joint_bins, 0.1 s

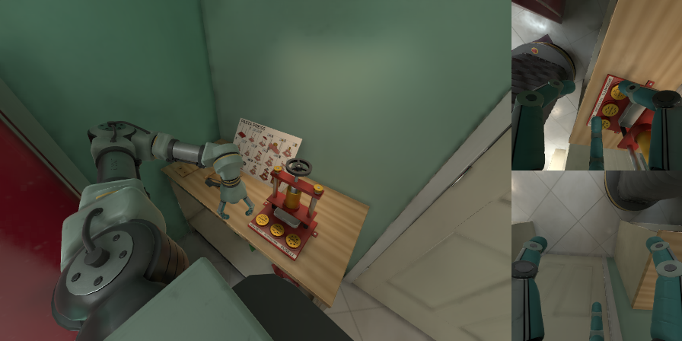R joints 82 59 -67 123 -134 134 126, 398 -288 283, 0 0 -100, 37 93 0, 142, tips 0 -82 147, 71 41 147, -71 41 147. L joints 99 83 -112 134 -130 93 78, 323 384 169, 6 1 -100, 59 81 4, 69, tips 0 43 146, 37 -21 146, -36 -21 146. Torso joints 396. Base. Head 44 39. Camera 85 60 682, 56 53 -64, 69 -72 0

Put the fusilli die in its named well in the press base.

128 128 128 128 128 128 128 255 128 128 128 128 128 128 128 128 128 128 128 128 128 128 128 128 124 128 128 128 128 128 128 128 128 128 128 128 128 128 128 128
